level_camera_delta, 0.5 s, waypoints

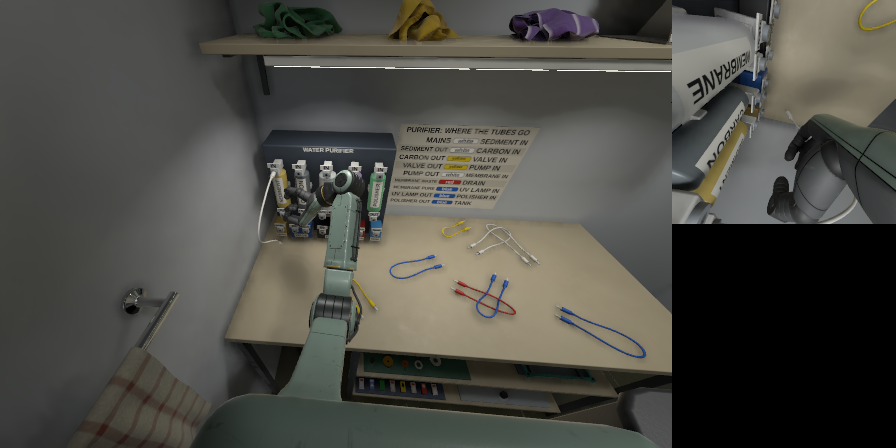R -177 484 626, -91 1 41, -9 97 -22, 16, tips 22 32 129, 23 81 130, 8 52 89, -14 49 80. Base. Head -86 43. Camera 758, 0 68 73, 100 0 0

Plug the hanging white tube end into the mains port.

R507675449435511525501t500499500i500500500m500500500r500500500 B500500500 E500500
